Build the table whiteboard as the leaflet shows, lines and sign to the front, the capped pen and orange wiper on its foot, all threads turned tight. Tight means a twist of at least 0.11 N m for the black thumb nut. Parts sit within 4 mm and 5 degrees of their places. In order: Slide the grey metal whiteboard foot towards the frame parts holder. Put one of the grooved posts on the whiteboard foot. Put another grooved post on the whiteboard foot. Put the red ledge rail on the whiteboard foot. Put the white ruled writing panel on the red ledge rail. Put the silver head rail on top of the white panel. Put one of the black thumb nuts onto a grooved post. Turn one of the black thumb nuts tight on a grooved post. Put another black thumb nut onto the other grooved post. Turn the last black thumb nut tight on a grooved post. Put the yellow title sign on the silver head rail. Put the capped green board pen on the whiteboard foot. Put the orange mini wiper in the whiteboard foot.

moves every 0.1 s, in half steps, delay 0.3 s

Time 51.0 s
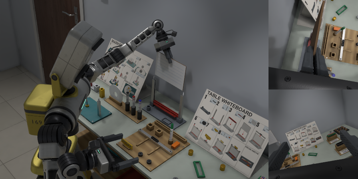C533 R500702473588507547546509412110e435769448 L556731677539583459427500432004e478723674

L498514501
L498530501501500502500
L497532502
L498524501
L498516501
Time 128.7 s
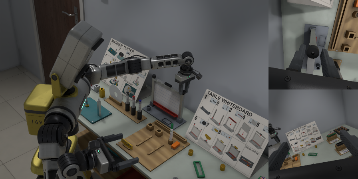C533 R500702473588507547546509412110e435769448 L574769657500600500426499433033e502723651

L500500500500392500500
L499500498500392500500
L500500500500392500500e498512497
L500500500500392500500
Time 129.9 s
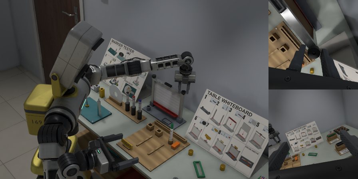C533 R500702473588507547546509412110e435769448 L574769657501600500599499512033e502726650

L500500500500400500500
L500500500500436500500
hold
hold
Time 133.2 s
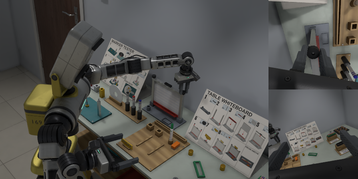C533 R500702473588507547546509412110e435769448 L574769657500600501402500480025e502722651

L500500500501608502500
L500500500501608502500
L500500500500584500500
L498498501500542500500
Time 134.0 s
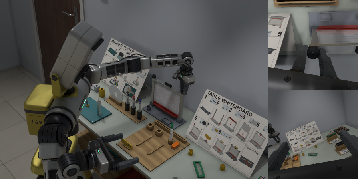C533 R500702473588507547546509412110e435769448 L574769658500600500454500589025e502721652

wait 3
L499498498501500502510
L499498498501500502508
hold
hold
L500500500500476500500
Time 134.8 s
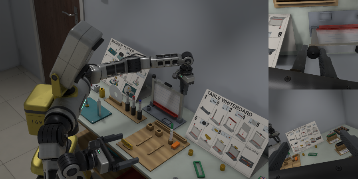C533 R500702473588507547546509412110e435769448 L573769657500600500454500589035e502721652

L500500500500434500500
L500500500500404500500
L500502500500394500500
L500502500500392500500
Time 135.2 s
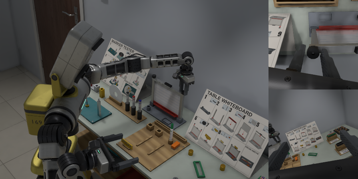C533 R500702473588507547546509412110e435769448 L573769657500600501442499582033e502721652

L500500500500392500500e498510497
L500500500500392500500
L500500500500392500500
L499500503500392500500
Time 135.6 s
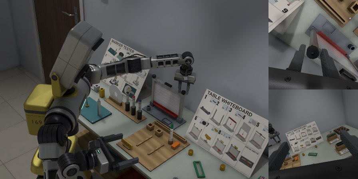C533 R500702473588507547546509412110e435769448 L573769657499600500401499517033e502722651

L500500500500392500500
L500500500500392500500
L500500500500392500500
L500500500502392499500
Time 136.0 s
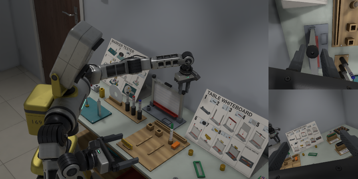C533 R500702473588507547546509412110e435769448 L573769658499600500420499441033e502723651

L500500500500392500500
L500500500500392500500
L500500500500392500500
L500500500500392500500
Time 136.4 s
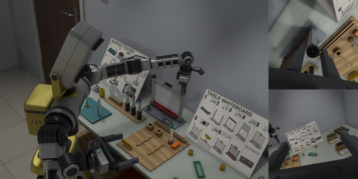C533 R500702473588507547546509412110e435769448 L573769657500600500487500401033e502724651

L500500500500392500500
L500500500500392500500
L502500499500392500500
L500500500500392500500e503512493
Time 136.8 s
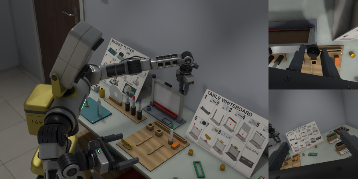C533 R500702473588507547546509412110e435769448 L573769658500600499563499422033e502724651

L500500500500392500500
L500500500500392500500
L500500500500392500500
L500500500500392500500
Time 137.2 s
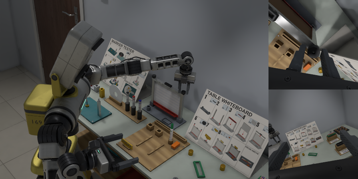C533 R500702473588507547546509412110e435769448 L574769657501600500598499481033e502726650

L500500500500392500500
L500500500498416501500
L500500500498458501500
L500500500
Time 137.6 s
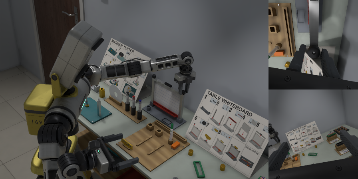C533 R500702473588507547546509412110e435769448 L574769657501600500575499566033e503727649

hold
hold
hold
hold
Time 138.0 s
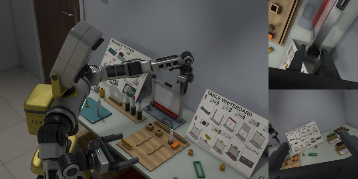C533 R500702473588507547546509412110e435769448 L574769657500600500554500584033e503727649

L500502500
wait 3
L500500500500500500489
hold
hold
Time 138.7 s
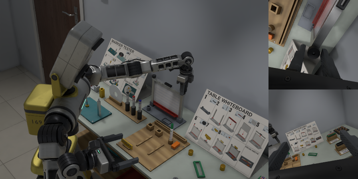C533 R500702473588507547546509412110e435769448 L574769657500600500554500584033e503727649

hold
L500500500500524500495
L500500500502566499500
L500500500502598499500
L500500500500608500500
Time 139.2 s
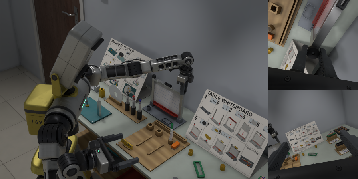C533 R500702473588507547546509412110e435769448 L574769657500600500555500583025e503727649

L500500500500608500500
L500500500500608500500
L500500500500608500500
L500500500500608500500
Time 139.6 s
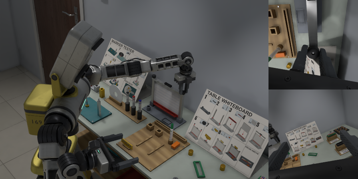C533 R500702473588507547546509412110e435769448 L573769657500600500593500537025e503726650

L500500500500608500500
L500500500500608500500
L500500500498608501500
L500500500498608501500
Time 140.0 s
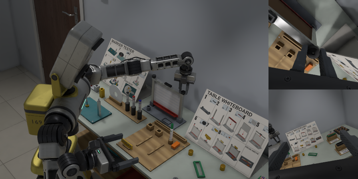C533 R500702473588507547546509412110e435769448 L573769657500600500586500449025e502725651

L500500500500608500500
L500500500500608500500
L500500500498608501500
L500500500498608501500
